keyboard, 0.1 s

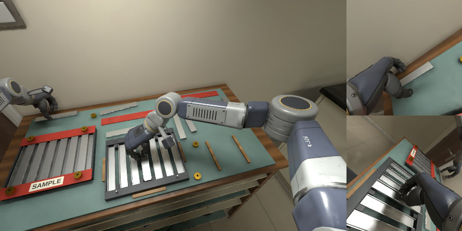R -118 537 314, -1 100 0, -97 -1 -25, 0, tips 15 40 124, 24 53 126, 7 53 125, -10 43 56, -22 42 51. L -542 534 531, 0 100 -1, 25 -1 -97, 60, tips 15 -9 125, 24 -84 125, 6 -84 125, -10 -41 66, -22 -39 59. Base. Camera 1456, 0 72 69, 100 0 0

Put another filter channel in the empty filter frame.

R> a1 f2 w1 e1 l1 L> f2 w1 x20 thumb 0 -3 0 index 0 3 0 middle 0 3 0
